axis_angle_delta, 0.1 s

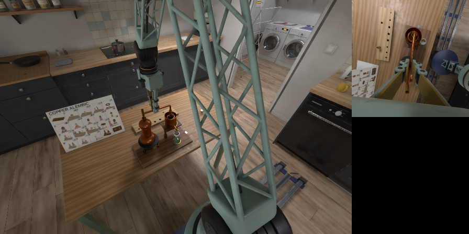R 687 -98 336, -1 -2 -100, -100 -8 1, 9. Base. Camera 50 165 898, 61 -40 -68, -54 -84 0

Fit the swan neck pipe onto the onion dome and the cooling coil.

position: 0.0 0.0 -0.6; rotation: -0.72 -0.59 -0.36 0.1; gripper: 0.0
base: 0.0 0.0 0.0
